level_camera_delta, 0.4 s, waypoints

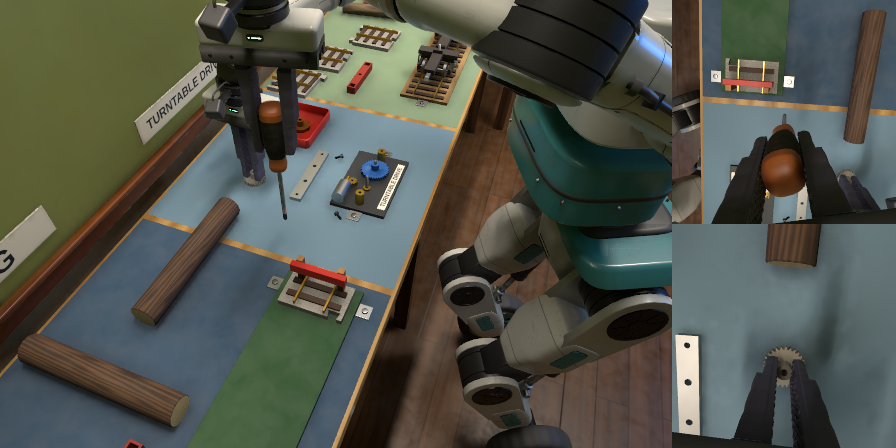R -167 632 728, 0 100 0, -91 0 43, 13. L -84 401 518, 0 100 0, -99 0 16, 29. Base. Camera 1455, -1 73 68, 100 2 0

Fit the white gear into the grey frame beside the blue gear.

R500491500500500500487 L500500500500500500471 B500500500
